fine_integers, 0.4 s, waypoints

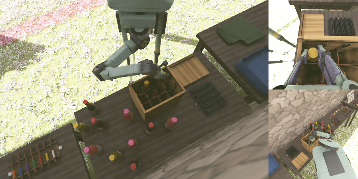R 468 185 980, -33 45 -83, 81 59 -1, 29. Base. Camera 960 98 1860, -38 -10 -92, -12 99 -6
46806,18450,98036,-11799,-23040,-3478,2884,0,0,0

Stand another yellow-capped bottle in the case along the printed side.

46798,18363,98451,-11737,-23073,-3387,4384,1,-12,0
